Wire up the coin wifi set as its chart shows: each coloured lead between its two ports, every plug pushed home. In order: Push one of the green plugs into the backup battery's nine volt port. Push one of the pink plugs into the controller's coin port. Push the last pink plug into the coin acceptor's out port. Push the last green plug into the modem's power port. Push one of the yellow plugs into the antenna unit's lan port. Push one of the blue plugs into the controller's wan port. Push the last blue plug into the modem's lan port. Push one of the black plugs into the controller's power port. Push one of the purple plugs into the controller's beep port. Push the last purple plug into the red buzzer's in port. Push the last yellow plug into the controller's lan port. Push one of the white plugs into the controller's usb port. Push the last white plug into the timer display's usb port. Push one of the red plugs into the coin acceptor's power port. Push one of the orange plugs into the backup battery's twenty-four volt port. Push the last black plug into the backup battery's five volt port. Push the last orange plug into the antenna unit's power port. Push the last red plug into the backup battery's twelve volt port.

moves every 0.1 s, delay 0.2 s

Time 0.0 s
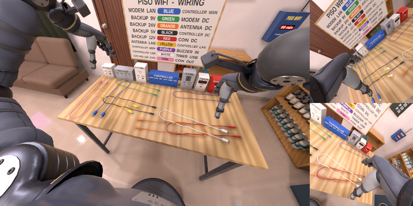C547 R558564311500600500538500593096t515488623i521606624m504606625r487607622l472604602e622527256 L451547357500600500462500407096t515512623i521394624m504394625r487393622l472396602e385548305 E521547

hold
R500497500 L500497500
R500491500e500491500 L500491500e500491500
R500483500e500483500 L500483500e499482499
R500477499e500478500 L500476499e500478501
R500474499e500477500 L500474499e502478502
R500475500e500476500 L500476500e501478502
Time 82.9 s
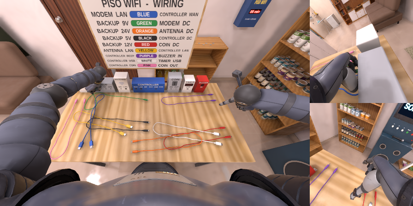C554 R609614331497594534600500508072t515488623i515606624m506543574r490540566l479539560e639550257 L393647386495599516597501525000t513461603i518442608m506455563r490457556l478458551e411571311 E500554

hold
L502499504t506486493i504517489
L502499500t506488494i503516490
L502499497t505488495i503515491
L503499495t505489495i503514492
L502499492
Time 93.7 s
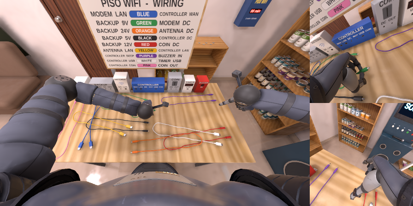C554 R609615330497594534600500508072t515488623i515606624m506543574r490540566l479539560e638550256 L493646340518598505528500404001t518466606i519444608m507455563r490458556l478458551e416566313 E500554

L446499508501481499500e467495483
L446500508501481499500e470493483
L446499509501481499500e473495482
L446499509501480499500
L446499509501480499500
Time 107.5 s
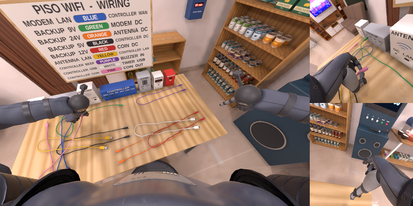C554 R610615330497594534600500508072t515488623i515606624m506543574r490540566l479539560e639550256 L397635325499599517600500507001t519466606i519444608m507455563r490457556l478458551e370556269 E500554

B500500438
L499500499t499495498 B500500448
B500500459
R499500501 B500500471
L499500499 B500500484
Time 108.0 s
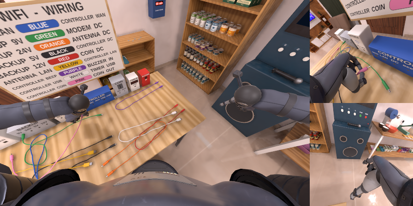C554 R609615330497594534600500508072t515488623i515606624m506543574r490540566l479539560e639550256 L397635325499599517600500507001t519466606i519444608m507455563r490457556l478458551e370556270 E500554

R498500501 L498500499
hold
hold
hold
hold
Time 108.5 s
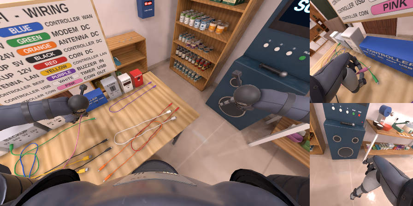C554 R609615330497594534600500508072t515488623i515606624m506543574r490540566l479539560e639550256 L397635324499599517600500507001t517466606i519444608m507455563r490457556l478458551e370556269 E500554

hold
hold
E502500
E518500
E548500
E581500
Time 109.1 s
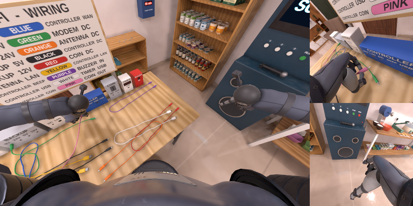C554 R610615330498594534600500507072t515488623i515606624m506543574r490540566l479539560e639550256 L398635325499599517600500507001t517466606i519444608m507455563r490457556l478458551e370556270 E500554

E603500
E606500
E588500
E555500
hold
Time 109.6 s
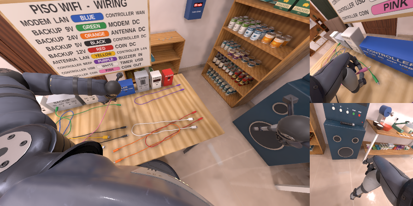C554 R639615282510594532595500469072t515488623i515606624m506543574r490540566l479539560e638550203 L440635358505599516595500469001t517466606i519444608m507455563r490457556l478458551e394556317 E522554

hold
hold
hold
hold
hold
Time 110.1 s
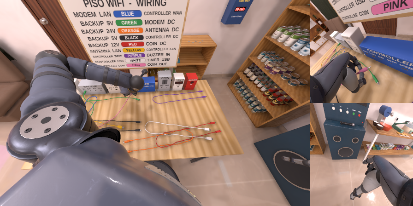C554 R646615255516594530588500452072t515488623i515606624m506543574r490540566l479539560e630550177 L465635367508599515587500451001t517466606i519444608m507455563r490457556l478458551e412556336 E533554

L505501498500497500500
L512503497501494500500
L523505495502490499500
L531507493503487499500
L536508491503484499500
L538508491503483499500
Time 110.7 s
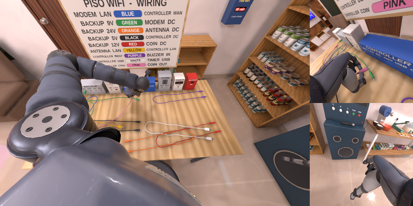C554 R646615255517594530588500452072t515488623i515606624m506543574r490540566l479539560e630550177 L472637365508598517592500461001t517466606i519444608m507455563r490457556l478458551e418558339 E533554

L538508491504483499500t501494498i501506497
L538509491504483499500t501493497i501507496e549510512
L536508493503484499500t502492496i502508495e549502510
L532506497503486500500t501495498i501505497e545494508
L522505505502490500500e534491505
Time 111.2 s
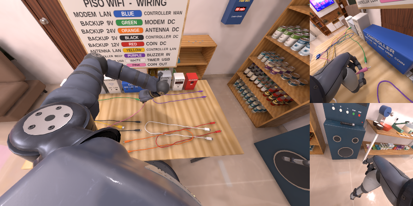C554 R646615255517594530588500452072t515488623i515606624m506543574r490540566l479539560e630550177 L492641361502597526600500491001t517465606i519444608m507455563r490457556l478458551e442565347 E533554

L512503513501494500500e522489503
L504501515500497499500t501493497i501506497
L500500512500499499500t501495498
L499500506
L500499502i501505497
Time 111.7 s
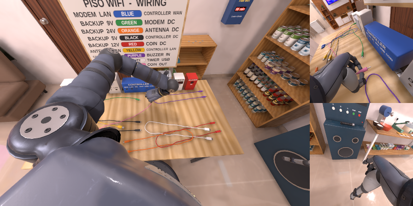C554 R646615255516594530588500452072t515488623i515606624m506543574r490540566l479539560e629550177 L500643365499596528600500505001t518465606i519444608m507455563r490457556l478458551e458561350 E533554

hold
hold
hold
hold
hold
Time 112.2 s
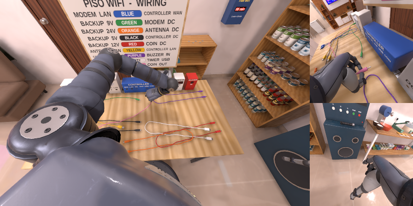C554 R646615255516594530588500452072t515488623i515606624m506543574r490540566l479539560e630550177 L500643366499596528600500505001t518466606i519444608m507455563r490457556l478458551e458561350 E533554

hold
hold
hold
hold
hold
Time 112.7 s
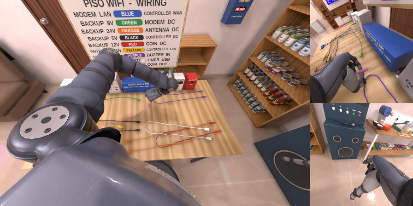C554 R646615255516594530588500452072t515488623i515606624m506543574r490540566l479539560e630550177 L500643366499596528600500504001t518466606i519444608m507455563r490457556l478458551e458561350 E533554

hold
hold
hold
L500502508498499500500
L499505516496498500500
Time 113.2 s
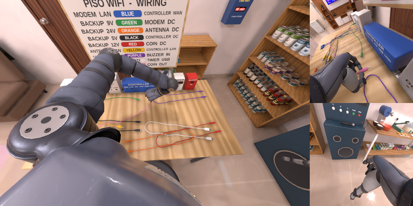C554 R646615255516594530588500452072t515488623i515606624m506543574r490540566l479539560e630550177 L500643366499596528600500504001t518466606i519444608m507455563r490457556l478458551e458561350 E533554

L499507523493497499500
L499507525492496499500
L499505523494497499500
L499503517t500493497i501506497
L499501512499500500500t500495497i501505497
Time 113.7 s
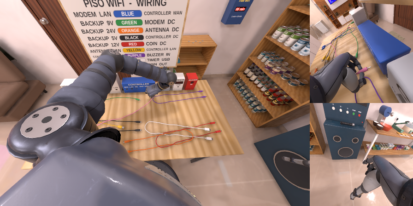C554 R646615255516594530588500452072t515488623i515606624m506543574r490540566l479539560e630550177 L499646377498598518600500510001t518466606i519444608m507455563r490457556l478458551e460563349 E533554

L499500508
L499500506
L500500504501500500500t501495498
hold
L500499501
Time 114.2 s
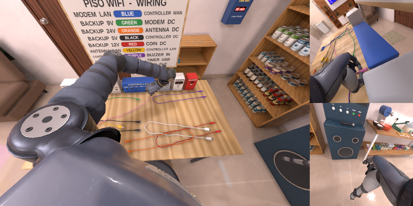C554 R646615255516594530588500452072t515488623i515606624m506543574r490540566l479539560e630550177 L499647381498599517600500510001t517465606i519444608m507455563r490457556l478458551e461563349 E533554

hold
hold
hold
hold
Lt501494498i501507497
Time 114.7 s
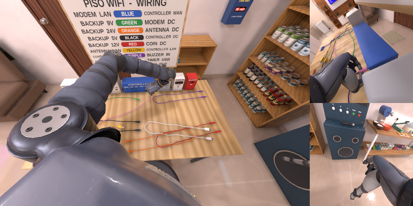C554 R646615255516594530588500452072t515488623i515606624m506543574r490540566l479539560e630550177 L499647381498598517600500510001t517465606i519444608m507455563r490457556l478458551e461563350 E533554

Lt501491496i502509495
hold
L501500503i502510495
L501500505t501490495i501511494
L501500506t502488494i502512493
L501500507t502486493i503514491
L501500509t503485492i504516490
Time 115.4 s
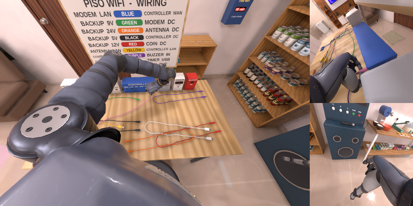C554 R646615256516594530588500452072t515488623i515606624m506543574r490540566l479539560e630550178 L499647382498599517600500510000t517465606i518444608m507455563r490457556l478458551e462563350 E533554

L501500509t503483490i504517488
L501500510t504482489i505519487
L501500511
L500500512
L500500512i504519487
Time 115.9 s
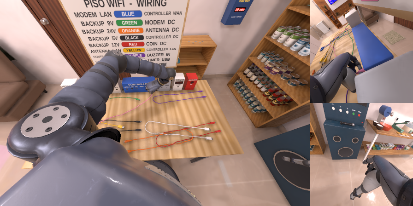C554 R646615256516594530588500452072t515488623i515606624m506543574r490540566l479539560e630550178 L499647384498599517599500510000t516463605i518444608m507455563r490457556l478458551e463564350 E533554

hold
hold
L502499507
Lt504486493i503515491
L501499503t501495498i501506498
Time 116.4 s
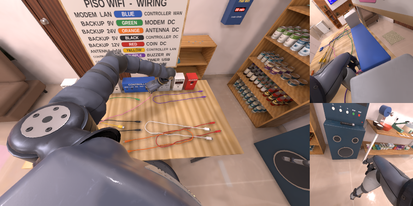C554 R646615256516594530588500452072t515488623i515606624m506543574r490540566l479539560e630550178 L499647386498599517599500510000t515463605i519443608m507455563r490457556l478458551e463564350 E533554

L502499500t500501500i500499500
L502500500t500502500i500498499
Lt500504500i500498499
L501496499t500505500i500498499
L501491497t501506500i499493499m500501505r500502504l501501504
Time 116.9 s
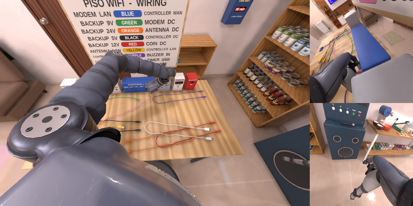C554 R646615255516594530588500452072t515488623i515606624m506543574r490540566l479539560e630550177 L499646385498598517599500510003t515465605i518440609m507455563r490457556l478458551e463563349 E533554

L499485495500503500500t502504501m500501506r500501504l500501503
L497482493500506500500i499496500m499500506r500502507l501502506
L494480491499511500500i500500501m499500506l500500503
L493482488499515500500t501501500i500501500m500501505r500499503l500500503
L492487487500518500500r500500502l500500502
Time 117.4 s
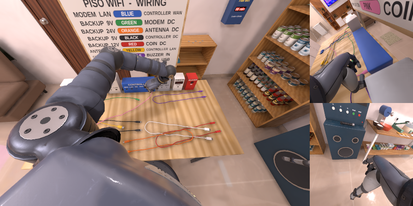C554 R646615255516594530588500452072t515488623i515606624m506543574r490540566l479539560e629550177 L499640383500598517600500504011t517471606i517433608m506456569r490459562l478460556e459560350 E533554

L492493486500519500500m500500502r500500502
L492499486500519500500
L492503487500518501500l501500501
L493507488500518500500r500500501
L493509489500517500500l501501501
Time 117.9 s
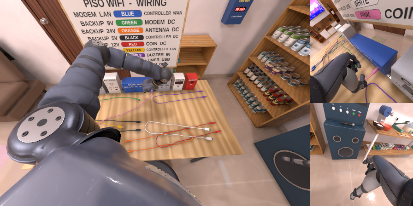C554 R646615255516594530588500452072t515488623i515606624m506543574r490540566l479539560e630550177 L495636375506599516595500467011t517472606i517434608m506457574r490459565l478460559e446554349 E533554

L495509491500513500500
L496506493500508500500
L499503496500504500500
hold
L500500500
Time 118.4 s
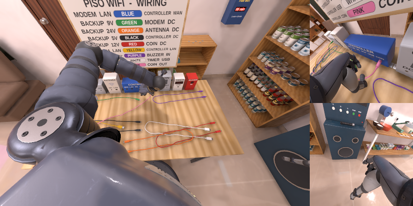C554 R646615255516594530588500452072t515488623i515606624m506543574r490540566l479539560e630550177 L492639371509598515586500449011t517472606i517434608m506457574r490459566l479461560e441554348 E533554

hold
hold
L500500501500497500500
L501500501500494500500
L503500501500489500500
L504500502499486500500e515500503
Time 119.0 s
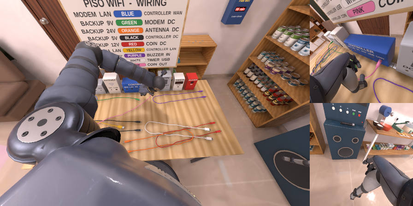C554 R646615255516594530588500452072t515488623i515606624m506543574r490540566l479539560e630550177 L492639371509598515587500450011t517472606i517434608m506457574r490459566l479461560e441554349 E533554

L504500502499484500500
L504500503500482500500
L504500502500482500500
L504500502500482500500
L504500502500483500500
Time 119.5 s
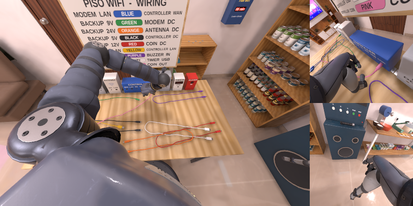C554 R646615255516594530588500452072t515488623i515606624m506543574r490540566l479539560e629550177 L494639372505599516597500474011t517472606i517434608m506457574r490459566l479461560e447556350 E533554

L504500503500484500500
L503500502500488500500
L502500501500492500500
L500500500500496500500
hold
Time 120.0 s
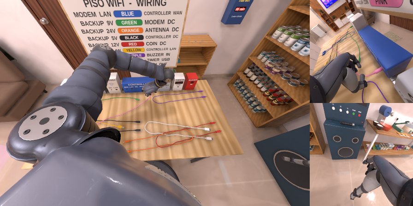C554 R646615255516594530588500452072t515488623i515606624m506543574r490540566l479539560e629550177 L496639373500599517600500503011t517472606i517434608m506457574r490459566l479461560e453558350 E533554

hold
hold
L494496500
L486492498500499500500
L473490496500498500500
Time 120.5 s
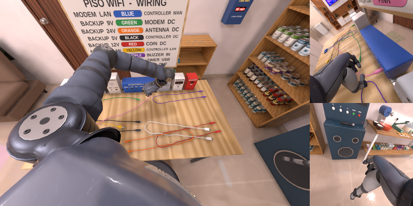C554 R646615255516594530588500452072t515488623i515606624m506543574r490540566l479539560e629550177 L495639373499599517600500507011t517472606i517434608m506457574r490459566l479461560e453558350 E533554

L461490494500498500500
L453493493500498500500
L449497492499497500500
L448500491499497501500
L448500491500497501500
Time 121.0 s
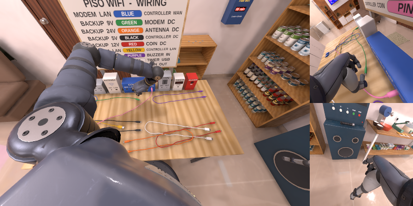C554 R646615255516594530588500452072t515488623i515606624m506543574r490540566l479539560e630550177 L478635371499599517600500510011t517472606i517434608m506457574r490459566l479461560e438555348 E533554

L448500492500497500500
L447500492500497500500
L447500492500497500500
L448500492500497500500
L448500491500497501500
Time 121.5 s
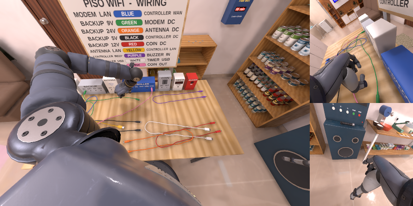C554 R646615255516594530588500452072t515488623i515606624m506543574r490540566l479539560e630550177 L449635367498599516599500515011t517472606i517434608m506457574r490459566l479461560e413554337 E533554

L448500491500497501500
L448499492500497500500
L447499492500497500500
L447500492500497501500
L447500492500497501500e479500461
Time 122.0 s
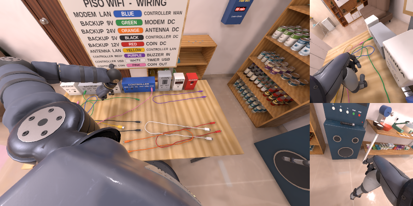C554 R646615255516594530588500452072t515488623i515606624m506543574r490540566l479539560e630550177 L422635363497599516598499521011t517472606i517434608m506457574r490459566l479461560e394553319 E533554

L448500492500497500500
L449500491500497500500
L448500491501497501500
L448500492501497501500e489498468
L447500492500497500500e492501473
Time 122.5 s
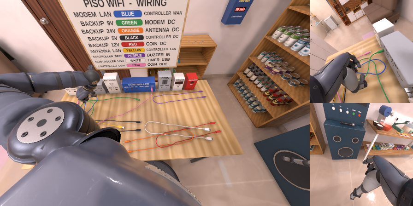C554 R646615255516594530588500452072t515488623i515606624m506543574r490540566l479539560e630550177 L394635359496599516597500526011t517472606i517434608m506457574r490459566l479461560e382552300 E533554

L448501492500497500500
L451504492
L457508493500498501500
L468509495
L479508497500498500500e500503498
